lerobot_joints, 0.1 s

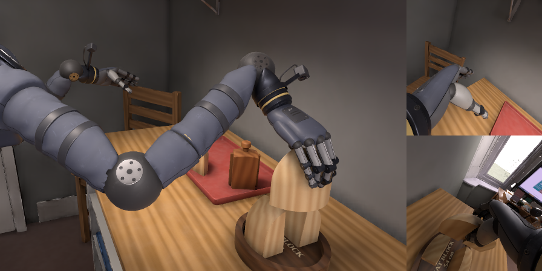R joints 42 55 -11 88 7 -112 80, 514 -625 218, 15 -17 -97, -12 -98 16, 41, tips 16 19 124, 21 75 125, 4 75 125, -12 71 121, -27 88 110. L joints 13 21 -12 134 -4 -74 91, 557 199 220, 73 -49 -48, -62 -77 -15, 96, tips 15 12 123, 21 -106 124, 4 -106 125, -13 -107 122, -28 -104 102. Torso joints 643. Base. Camera -3 -946 502, 58 73 -35, 79 -61 4
{"right_j1.pos": 42.2, "right_j2.pos": 55.4, "right_j3.pos": -11.1, "right_j4.pos": 87.9, "right_j5.pos": 6.8, "right_j6.pos": -112.1, "right_j7.pos": 79.8, "right_grip.pos": 43, "right_thumb_x.pos": 15.7, "right_thumb_y.pos": 18.8, "right_thumb_z.pos": 124.2, "right_index_x.pos": 21.3, "right_index_y.pos": 74.7, "right_index_z.pos": 125.4, "right_middle_x.pos": 3.6, "right_middle_y.pos": 74.9, "right_middle_z.pos": 125.4, "right_ring_x.pos": -12.2, "right_ring_y.pos": 70.5, "right_ring_z.pos": 121.2, "right_little_x.pos": -27.4, "right_little_y.pos": 88.0, "right_little_z.pos": 109.6, "left_j1.pos": 13.3, "left_j2.pos": 20.9, "left_j3.pos": -12.1, "left_j4.pos": 134.1, "left_j5.pos": -4.1, "left_j6.pos": -74.2, "left_j7.pos": 91.3, "left_grip.pos": 100, "left_thumb_x.pos": 15.0, "left_thumb_y.pos": 12.0, "left_thumb_z.pos": 123.1, "left_index_x.pos": 21.1, "left_index_y.pos": -105.7, "left_index_z.pos": 124.2, "left_middle_x.pos": 4.0, "left_middle_y.pos": -106.2, "left_middle_z.pos": 125.3, "left_ring_x.pos": -12.6, "left_ring_y.pos": -106.9, "left_ring_z.pos": 121.5, "left_little_x.pos": -28.2, "left_little_y.pos": -104.4, "left_little_z.pos": 102.2, "t1.pos": 642.8, "forward.pos": 0.0, "left.pos": 0.0, "turn_left.pos": 0.0}

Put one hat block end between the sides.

{"right_j1.pos": 41.1, "right_j2.pos": 55.8, "right_j3.pos": -10.4, "right_j4.pos": 86.9, "right_j5.pos": 5.9, "right_j6.pos": -111.8, "right_j7.pos": 81.2, "right_grip.pos": 27, "right_thumb_x.pos": 18.7, "right_thumb_y.pos": 53.7, "right_thumb_z.pos": 113.2, "right_index_x.pos": 20.4, "right_index_y.pos": 53.8, "right_index_z.pos": 120.4, "right_middle_x.pos": 4.1, "right_middle_y.pos": 63.2, "right_middle_z.pos": 121.6, "right_ring_x.pos": -12.6, "right_ring_y.pos": 68.2, "right_ring_z.pos": 120.6, "right_little_x.pos": -27.5, "right_little_y.pos": 88.8, "right_little_z.pos": 109.6, "left_j1.pos": 13.2, "left_j2.pos": 20.9, "left_j3.pos": -12.0, "left_j4.pos": 134.2, "left_j5.pos": -4.1, "left_j6.pos": -74.2, "left_j7.pos": 91.4, "left_grip.pos": 100, "left_thumb_x.pos": 15.0, "left_thumb_y.pos": 11.9, "left_thumb_z.pos": 123.1, "left_index_x.pos": 21.1, "left_index_y.pos": -105.6, "left_index_z.pos": 124.2, "left_middle_x.pos": 4.0, "left_middle_y.pos": -106.2, "left_middle_z.pos": 125.3, "left_ring_x.pos": -12.6, "left_ring_y.pos": -106.9, "left_ring_z.pos": 121.5, "left_little_x.pos": -28.2, "left_little_y.pos": -104.4, "left_little_z.pos": 102.2, "t1.pos": 643.0, "forward.pos": -0.1, "left.pos": 0.0, "turn_left.pos": 0.0}
